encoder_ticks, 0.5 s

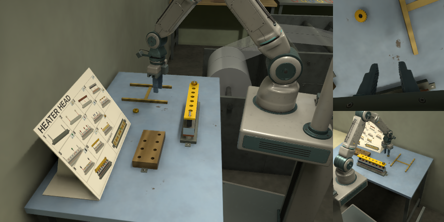R joints -6 35 -11 107 11 39 -7, 553 -19 117, 0 1 -100, -7 -100 -1, 34. Torso joints 549. Base. Camera 162 1023 702, 27 -80 -54, -95 -32 -1
1984,2446,1927,3266,2170,2493,1966,34,549,0,0,2048

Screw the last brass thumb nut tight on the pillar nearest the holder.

2058,2502,2054,3186,2052,2507,1607,34,549,0,0,2048
